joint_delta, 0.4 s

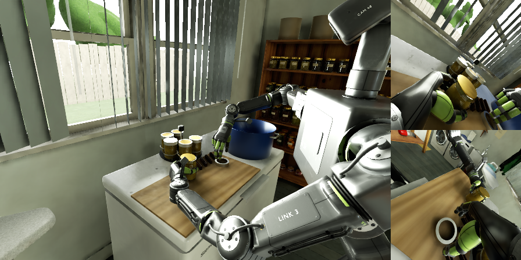R joints 97 91 -118 103 123 -55 -76, 349 -397 68, 1 0 -100, 35 94 0, 84, tips 15 -3 124, 24 96 126, 6 96 125, -10 40 66, -22 39 60. L joints 43 0 -62 57 123 -27 -7, 484 -227 65, -39 -90 -21, -92 40 -1, 60, tips 16 -9 124, 21 -83 125, 4 -85 125, -12 -85 121, -28 -81 109. Torso joints 464. Base. Camera 309 562 527, 18 -92 -34, -98 -20 4

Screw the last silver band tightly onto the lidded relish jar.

R454472471473540562439491t500508501i500496500m500496500r500501499l500500500 L500499500498500499499485t500462492i499520497m501512498r501505499l500501500 B500500500
